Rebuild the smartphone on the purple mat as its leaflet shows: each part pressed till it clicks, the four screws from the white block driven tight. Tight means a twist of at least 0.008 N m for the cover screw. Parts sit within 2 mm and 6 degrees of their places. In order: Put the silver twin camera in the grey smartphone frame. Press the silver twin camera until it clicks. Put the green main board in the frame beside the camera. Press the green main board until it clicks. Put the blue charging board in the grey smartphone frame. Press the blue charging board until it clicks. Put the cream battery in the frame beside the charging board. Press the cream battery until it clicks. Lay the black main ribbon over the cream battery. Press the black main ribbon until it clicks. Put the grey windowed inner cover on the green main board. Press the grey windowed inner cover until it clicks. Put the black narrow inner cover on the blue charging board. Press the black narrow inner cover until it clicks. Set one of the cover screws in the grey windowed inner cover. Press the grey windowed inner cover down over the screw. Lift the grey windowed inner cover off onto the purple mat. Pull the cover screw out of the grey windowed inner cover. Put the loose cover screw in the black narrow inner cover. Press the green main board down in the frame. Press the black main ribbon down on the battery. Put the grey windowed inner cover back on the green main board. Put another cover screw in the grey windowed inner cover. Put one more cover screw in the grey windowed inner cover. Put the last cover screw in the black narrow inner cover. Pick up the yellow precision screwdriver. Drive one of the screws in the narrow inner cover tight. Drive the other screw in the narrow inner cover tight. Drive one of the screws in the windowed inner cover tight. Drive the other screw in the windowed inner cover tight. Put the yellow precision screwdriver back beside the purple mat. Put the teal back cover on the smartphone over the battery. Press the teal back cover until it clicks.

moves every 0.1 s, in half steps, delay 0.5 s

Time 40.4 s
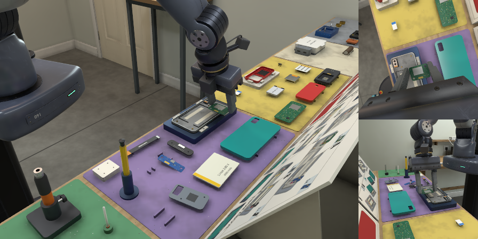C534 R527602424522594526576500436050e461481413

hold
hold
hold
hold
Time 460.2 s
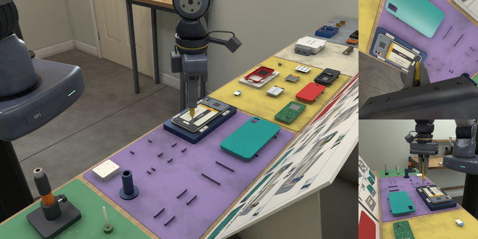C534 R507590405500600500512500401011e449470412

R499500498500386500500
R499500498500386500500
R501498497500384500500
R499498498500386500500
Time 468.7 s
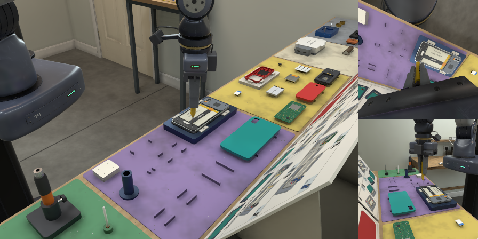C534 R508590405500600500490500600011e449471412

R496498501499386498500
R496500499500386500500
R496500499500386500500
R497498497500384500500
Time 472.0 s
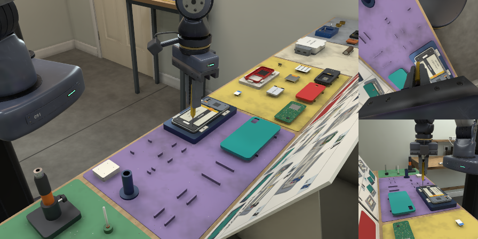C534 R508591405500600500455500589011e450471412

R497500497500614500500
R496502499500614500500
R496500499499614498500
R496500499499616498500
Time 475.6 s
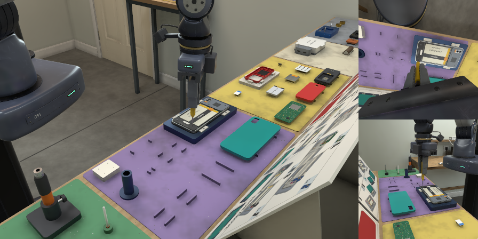C534 R508590405500600500512500599011e450471412

R496498501500384500500
R496500501500384500500
R496500499500384500500
R496498499500384500500
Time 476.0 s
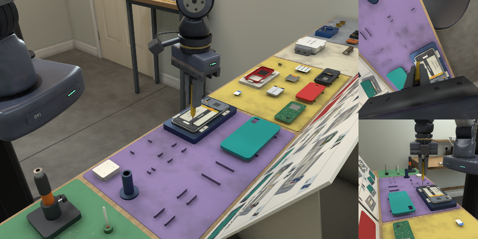C534 R508590405500600500432500573011e450471412

R496498499500386500500
R497498497500386500500
R497500497500394500500
R497500499500436500500
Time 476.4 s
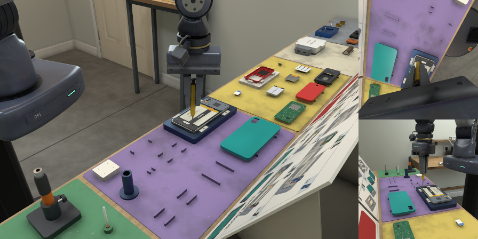C534 R508590405500600500400500494011e449471412

R497498499500478500500
hold
hold
R498500501
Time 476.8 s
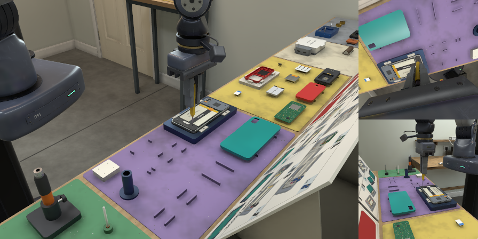C534 R507590405500600500441500419011e449470412

hold
hold
R498498501
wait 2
R497500499
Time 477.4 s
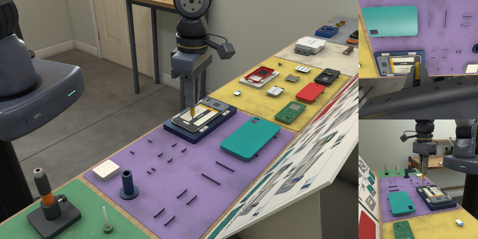C534 R507590405500600500457500410011e449470412

R497502499
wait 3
R500502500500548500500
R500502500500596500500
R500502500500614500500
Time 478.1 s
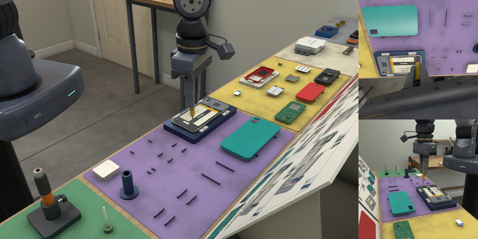C534 R507591405500600500457500410011e449471412

R500502500500616500500
R500502500500616500500
R499502498499616498500
R499502498500616500500
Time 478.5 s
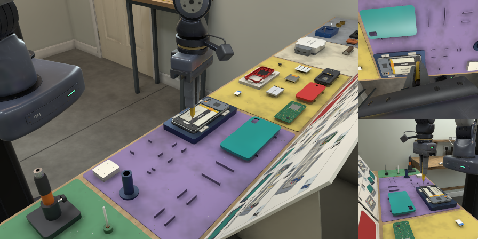C534 R507591405500600500445500417011e449471412

R499502498500616500500
R499502498500616500500
R499502498500616500500
R499502496500616500500
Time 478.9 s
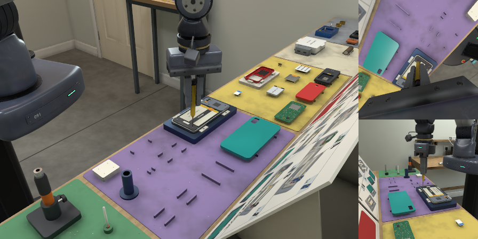C534 R508591406500600500401500489011e449471412

R497502497500616500500
R497502497502616499500
R497502497500616500500
R497500497500618500500
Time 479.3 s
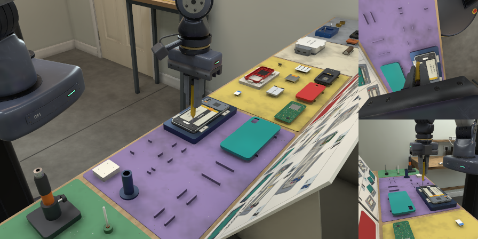C534 R508591405500600500428500570011e450471412

R496500499500616500500
R496502499500614500500
R496502499500616500500
R496500499502616499500
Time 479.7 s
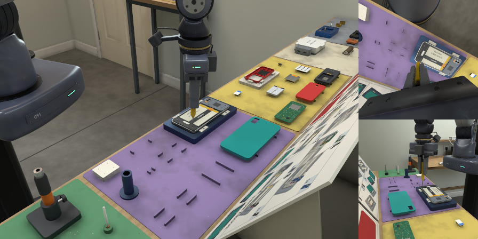C534 R508591405500600500507500600011e450471412

R496500499502614499500
R496502501500614500500
R496500501500614500500
R496500501500612500500
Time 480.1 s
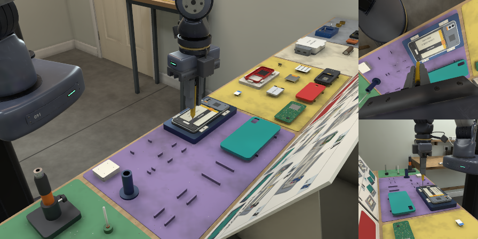C534 R508591404500600500582500557011e450471412

R496500501500614500500
R497500503500616500500
R499500503500608500500
R498500501500566500500
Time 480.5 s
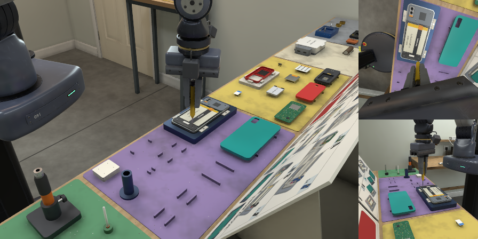C534 R507591404500600500596500472011e449471412

hold
hold
R497500499500500500500
hold
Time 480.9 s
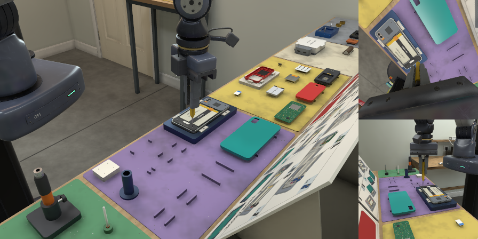C534 R507591405500600500541500409011e449471412

hold
R497498499
R497496499500492500500
R499496498500452500500
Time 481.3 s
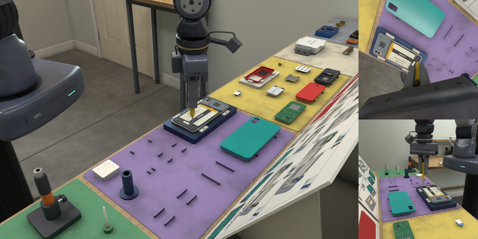C534 R507591405500600500513500401011e449471412

R499496498500408500500
R499498498500390500500
R499498498500388500500
R499500498500386500500
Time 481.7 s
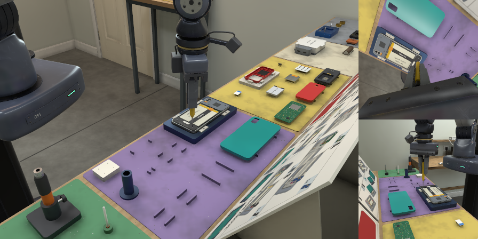C534 R507591405500600500513500401011e449471412

R499500498502384499500
R499498498502384499500
R501498497500386500500
R502498499500386500500
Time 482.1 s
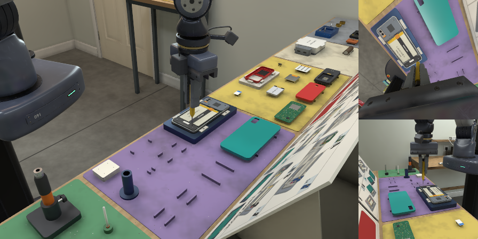C534 R507590405500600500565500424011e449471412

R501498502500384500500
R501498502500384500500
R500498500500384500500
R498498501500386500500
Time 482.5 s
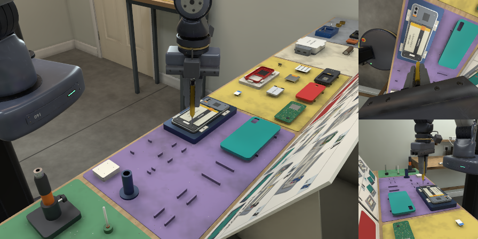C534 R507590404500600500600500502011e449471412

R498498501500386500500
R499500503500386500500
R499500503500386500500
R498498501500384500500
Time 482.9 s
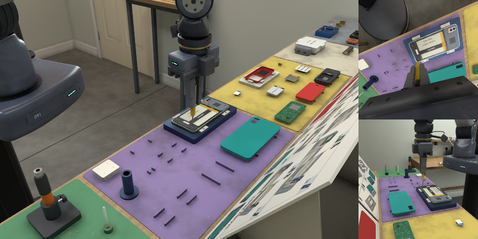C534 R508590405500600500562500578011e449471412

R498498501500386500500
R496498501500384500500
R496498501500384500500
R496498499500384500500
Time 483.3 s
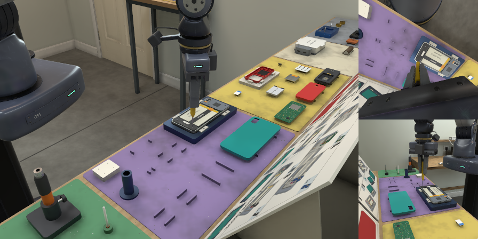C534 R508590405500600500481500598011e449471412

R496500499500384500500
R496500499500386500500
R496498499500384500500
R497498497500386500500
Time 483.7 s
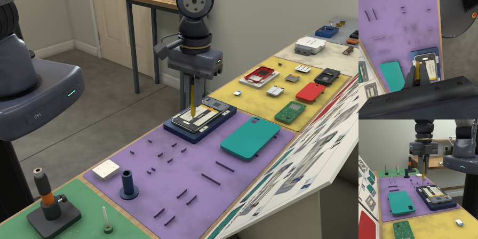C534 R508590405500600500412500547011e449471412

R497498497500392500500
R497500499500434500500
R497498499502478499500
hold
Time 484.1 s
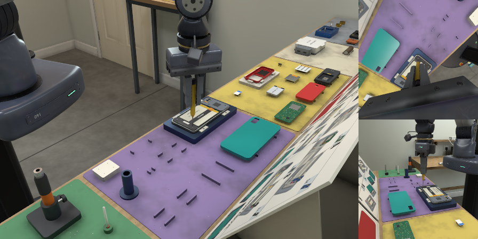C534 R508590406500600500408500462011e449471412

hold
R498502501
R498504501
hold
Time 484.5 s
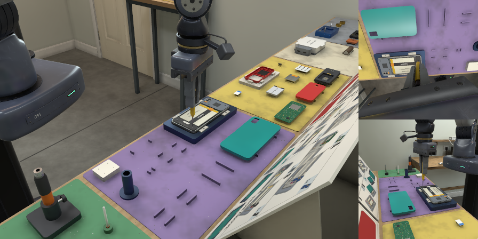C534 R507590405500600500456500410011e449471412

hold
hold
R498500501500548500500
R500502500500598500500
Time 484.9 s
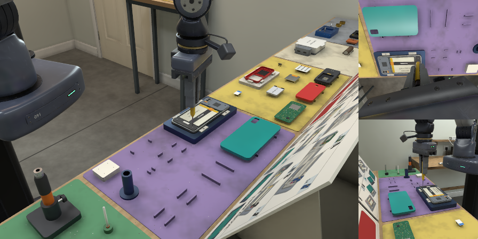C534 R507590405500600500457500410011e449471412

R500502500500612500500
R500502500500614500500
R500502500500614500500
R499502498500614500500
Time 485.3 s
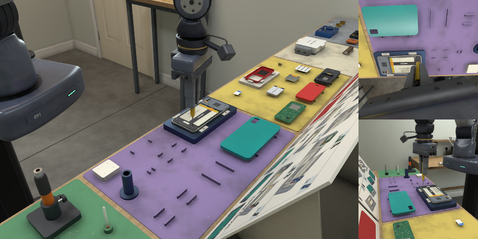C534 R507591405500600500457500410011e449471412

R499502498500614500500
R499502498500616500500
R499502498500616500500
R499502498500614500500
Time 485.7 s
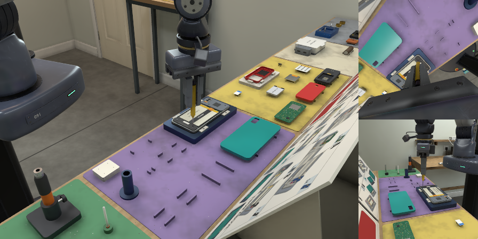C534 R508591405500600500405500468011e449471412

R497502499502616499500
R497502497502614499500
R497502497502616499500
R497502497500616500500
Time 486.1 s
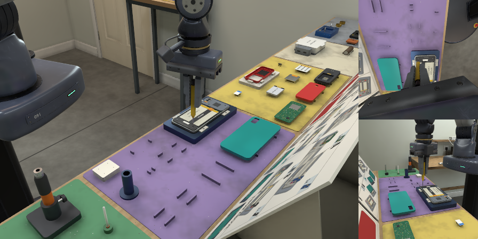C534 R508591405500600500415501553011e450471412

R497502499500616500500
R497502499502616499500
R497502499502616499500
R495502497500614500500
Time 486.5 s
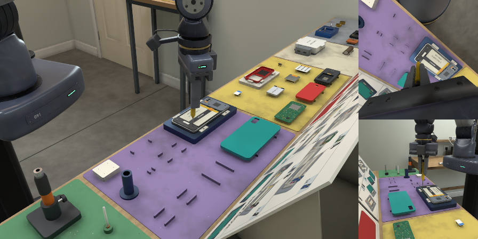C534 R508591405500600500486500599011e450471412

R496502499500614500500
R496502499500616500500
R496502501500616500500
R496502501500614500500
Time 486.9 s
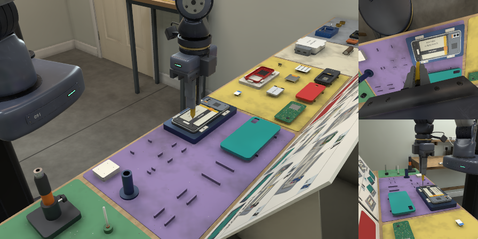C534 R508591405500600500568500574011e450471412

R496502501499614498500
R498502501499616498500
R498502501500614500500
R498502501502606499500
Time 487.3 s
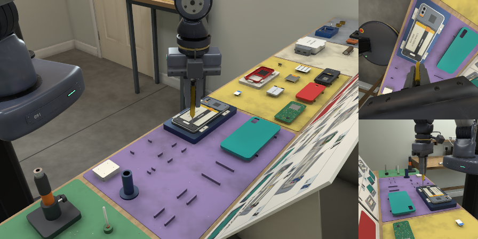C534 R507591404500600500600500494011e449471412

R498502501500564500500
R498502501500524500500
hold
hold
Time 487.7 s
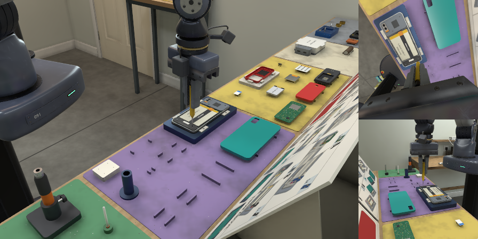C534 R507591405500600500560500420011e449471412

hold
R497498499
R497496499500490500500
R497496499500450500500
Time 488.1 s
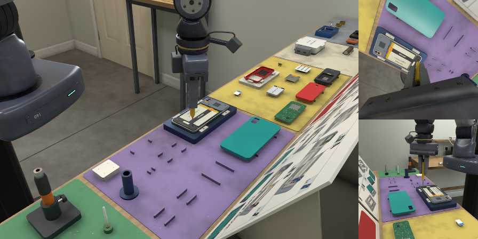C534 R507591405500600500512500401011e449471412

R499496498500408500500
R499498498500390500500
R499500498500386500500
R499500498500386500500
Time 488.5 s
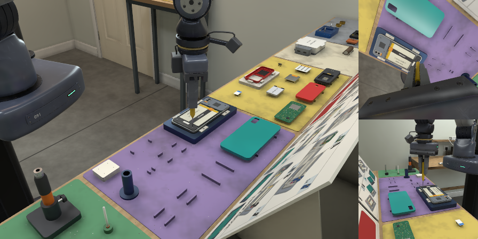C534 R507591405500600500512500401011e449471412

R499498498500386500500
R499498498500386500500
R501498497500384500500
R502498499501384502500
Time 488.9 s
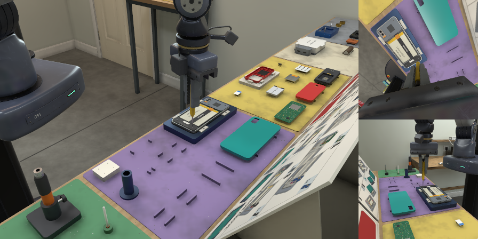C534 R507590405500600500565500424011e449471412

R500498500501384502500
R500498500500386500500
R500498500500388500500
R499498503500386500500
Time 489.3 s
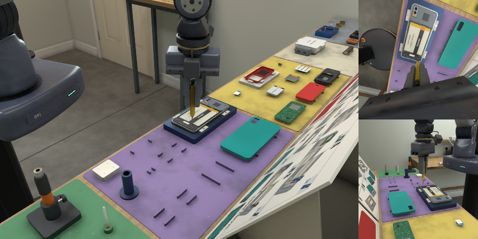C534 R507590404500600500600500501011e449471412

R499500503500392500500
R498500501500434500500
R497498499500478500500
hold
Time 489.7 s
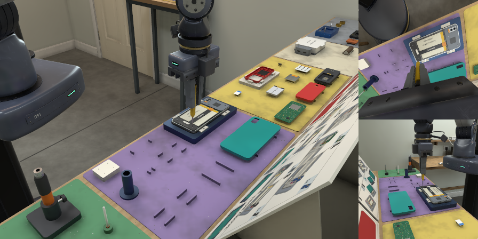C534 R508590404500600500563500578011e449471412

hold
R500500500
hold
R499498498
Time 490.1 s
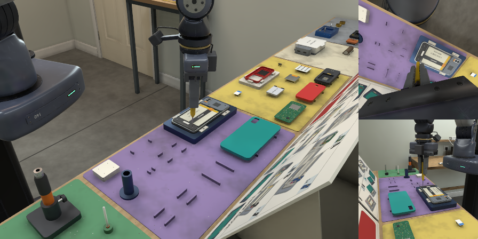C534 R508590405500600500496500600011e450471412

hold
hold
hold
R498502501
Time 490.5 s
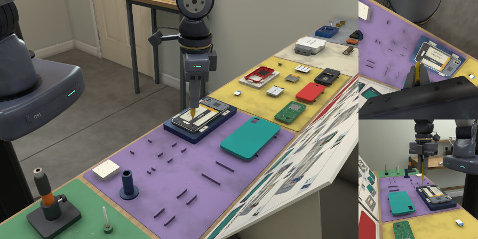C534 R508590405500600500494500600011e450471412

R498504501
hold
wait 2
R497502499
hold
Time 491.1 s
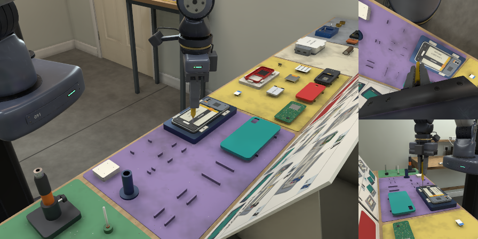C534 R508591405500600500494500600011e450471412

hold
R497502499500548500500
R497502499500596500500
R497502497500614500500
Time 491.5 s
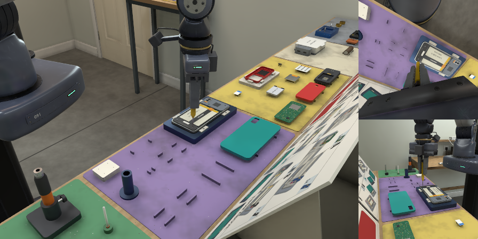C534 R508591405500600500494500600011e450471412

R497502497500616500500
R497502497499616498500
R496502499499616498500
R496502499502616499500
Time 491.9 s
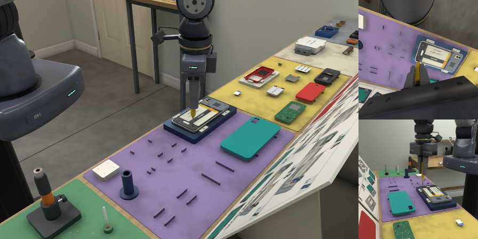C534 R508591405500600500519500598011e450471412

R496502499502616499500
R496502501500616500500
R496502501500614500500
R496502501500614500500
